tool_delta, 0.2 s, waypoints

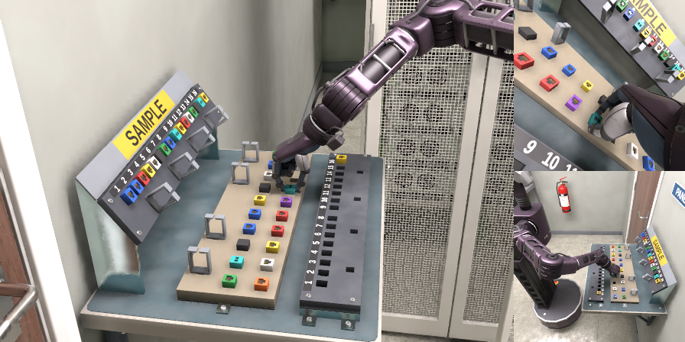R 40 566 984, 0 100 0, -98 0 20, 7, tips 13 26 105, 13 54 105, 6 37 60, -8 34 54, -18 33 48. Base. Camera 597, -2 47 88, 100 5 0

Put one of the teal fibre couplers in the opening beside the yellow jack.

R500500497500500500493t501510497i501490497m500500497r500500498l501500499 B500500500
